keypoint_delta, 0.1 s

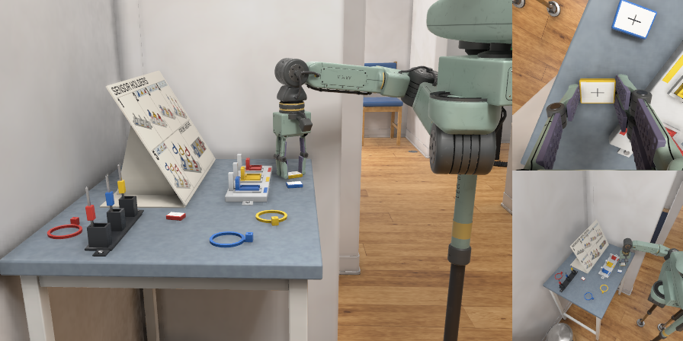R 85 347 1295, 0 100 0, -92 0 -40, 43. Base. Camera 369, -1 26 97, 100 2 0

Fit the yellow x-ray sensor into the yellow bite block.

R500489500495500498505500502
